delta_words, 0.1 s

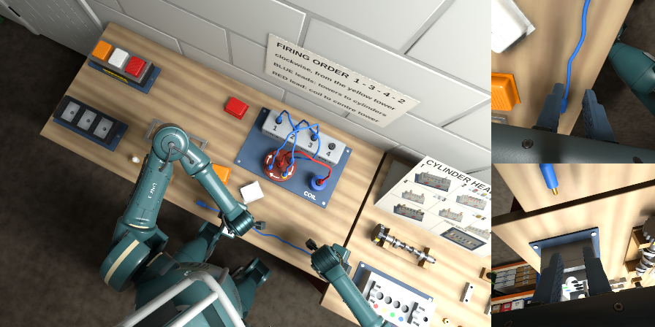R 309 1120 -151, 46 86 -23, 46 -1 89, 25. L -70 1146 15, -25 96 9, -42 -2 -91, 25. Base. Camera 1236, -1 99 17, 100 1 0

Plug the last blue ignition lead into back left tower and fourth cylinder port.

R left 31 down 21 away 10 tipaway 0 L left 49 down 5 away 22 tipaway 4 ccw 1 tipleft 8 B500500500
